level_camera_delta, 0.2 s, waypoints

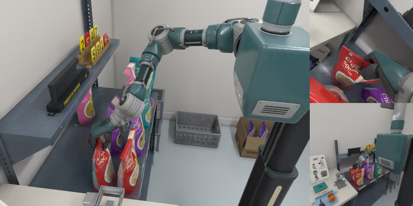R -168 668 680, -4 100 -1, -100 -4 -5, 1, tips 17 47 121, 22 63 128, 4 63 126, -12 66 122, -28 83 110. Base. Camera 850, 3 55 84, 100 -5 0

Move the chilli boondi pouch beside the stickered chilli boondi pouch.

R501510501500500500499t503511495i499492498m500497499r500500500l500501500 B500500500
